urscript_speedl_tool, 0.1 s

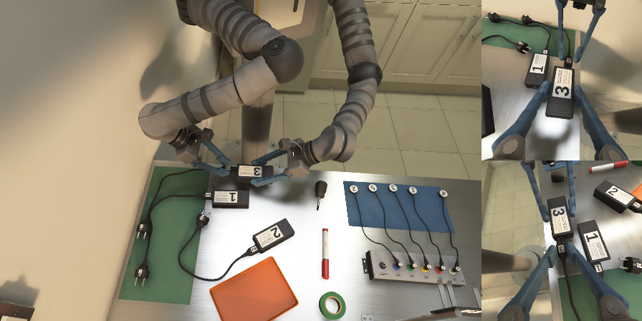R -52 750 461, 64 77 -6, -11 1 -99, 19. L 48 754 445, -76 65 5, 7 0 100, 49. Camera 814, 0 84 54, 100 0 0

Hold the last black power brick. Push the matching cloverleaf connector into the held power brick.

speedl(in_tool([0.000, 0.000, 0.000, 0.00, 0.00, 0.00]), a=5) # right
rq_move(255) # right
speedl(in_tool([0.000, 0.000, 0.000, 0.00, 0.00, 0.00]), a=5) # left
rq_move(175) # left
